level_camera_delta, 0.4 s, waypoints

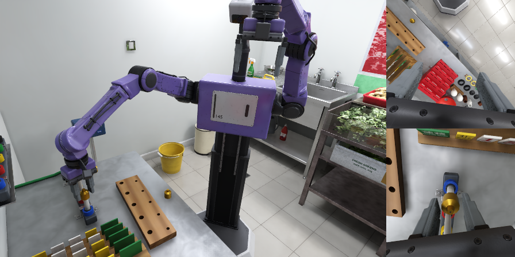R -356 571 615, 0 100 0, -61 0 -80, 39. L 176 123 623, 0 100 0, 96 0 -28, 94. Base. Camera 704, 2 44 90, 100 -4 0

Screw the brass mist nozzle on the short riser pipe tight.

R501500501500385500500 L500500500 B500500500
